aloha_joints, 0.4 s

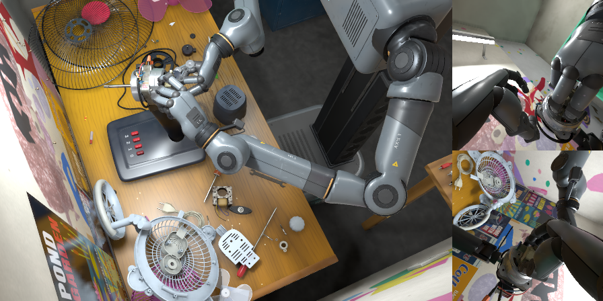R joints 31 35 -56 121 -17 -54 -17, 576 9 408, 94 -20 -28, 21 98 -1, 29, tips 15 24 123, 26 70 125, 6 70 126, -14 43 57. L joints 29 56 -43 105 15 20 38, 620 61 457, 56 -71 -43, -14 43 -89, 30, tips 17 -14 111, 27 -77 110, 6 -44 75, -13 -40 67. Torso joints 771. Base. Camera 675 587 1384, -16 -35 -93, -94 33 4
[0.508, 0.971, -0.743, 1.824, 0.260, 0.342, 0.664, 0.32, 0.017, -0.014, 0.111, 0.027, -0.077, 0.110, 0.006, -0.044, 0.075, -0.013, -0.040, 0.067, 0.537, 0.614, -0.974, 2.119, -0.299, -0.940, -0.297, 0.31, 0.015, 0.024, 0.123, 0.026, 0.070, 0.125, 0.006, 0.070, 0.126, -0.014, 0.043, 0.057, 0.771, 0.000, 0.000, 0.000]

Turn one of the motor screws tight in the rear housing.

[0.510, 0.966, -0.744, 1.823, 0.258, 0.339, 0.661, 0.07, 0.017, -0.030, 0.108, 0.025, -0.064, 0.109, 0.006, -0.044, 0.075, -0.013, -0.040, 0.067, 0.534, 0.613, -0.975, 2.124, -0.303, -0.951, -0.296, 0.15, 0.026, 0.080, 0.089, 0.023, 0.037, 0.112, 0.006, 0.036, 0.108, -0.013, 0.043, 0.057, 0.771, 0.000, 0.000, 0.000]
